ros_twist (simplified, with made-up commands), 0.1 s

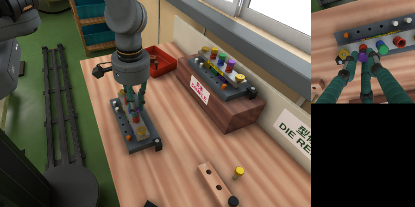R 450 -145 121, 0 1 -100, -49 87 1, 22. Base. Camera 336 -571 580, 28 65 -70, 92 -39 1

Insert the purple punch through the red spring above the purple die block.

twist: {linear: {x: -0.001, y: 0.000, z: -0.026}, angular: {x: 0.00, y: 0.00, z: 0.00}}
gripper: {position: 0.014}
cmd_vel: {linear: {x: 0.000, y: 0.000}, angular: {z: 0.00}}
